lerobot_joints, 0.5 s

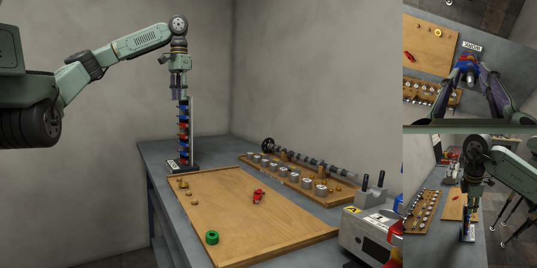R joints -52 112 68 87 67 111 146, 713 34 302, 0 0 -100, 18 98 0, 40. Torso joints 617. Base. Camera 138 -583 327, 73 65 -21, 66 -75 0
{"j1.pos": -52.3, "j2.pos": 112.1, "j3.pos": 67.7, "j4.pos": 87.4, "j5.pos": 67.2, "j6.pos": 111.4, "j7.pos": 146.2, "grip.pos": 33, "t1.pos": 617.1, "forward.pos": 0.0, "left.pos": 0.0, "turn_left.pos": 0.0}

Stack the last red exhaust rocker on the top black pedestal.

{"j1.pos": -58.0, "j2.pos": 109.1, "j3.pos": 64.1, "j4.pos": 104.8, "j5.pos": 63.8, "j6.pos": 108.5, "j7.pos": 143.2, "grip.pos": 33, "t1.pos": 617.3, "forward.pos": 0.0, "left.pos": 0.0, "turn_left.pos": 0.0}
